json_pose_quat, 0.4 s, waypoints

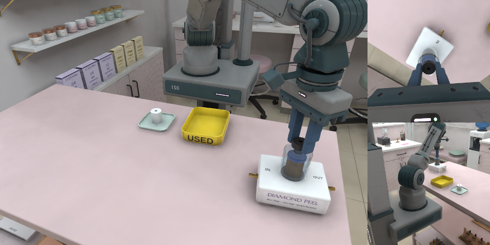R 578 404 137, 0 0 -100, -71 -70 0, 29. Base. Camera 1031 366 445, -76 -36 -54, -40 92 -4
{"arm": {"position": [0.578, 0.404, 0.137], "rotation": [0.001, -0.923, 0.386, 0.000], "gripper": 0.029}, "base": [0.000, 0.000, 0.000]}

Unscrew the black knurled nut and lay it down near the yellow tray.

{"arm": {"position": [0.578, 0.403, 0.139], "rotation": [0.005, -0.999, -0.047, 0.000], "gripper": 0.000}, "base": [0.000, 0.000, 0.001]}
